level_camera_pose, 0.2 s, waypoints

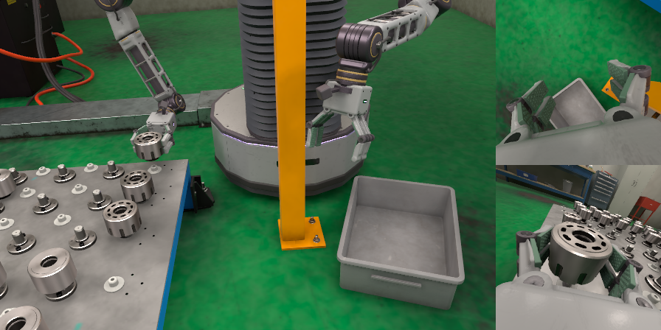R -350 617 1138, -17 14 -98, -98 0 17, 88. L 161 472 795, -22 94 -26, -77 0 64, 99. Camera 901, -4 53 85, 100 7 0
R413654535483514402402500517088 L540618449478594474423500564099

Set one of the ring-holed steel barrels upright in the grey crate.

R416644530481513403402500519078 L540618449479594474423500564099
